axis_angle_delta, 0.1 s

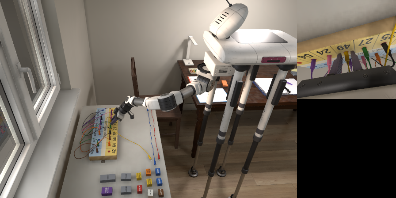R 864 -35 819, 62 -1 -78, 2 100 1, 25. Base. Camera 735 1275 1907, -8 -82 -56, -100 8 2

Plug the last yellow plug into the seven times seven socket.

position: -0.5 0.1 0.7
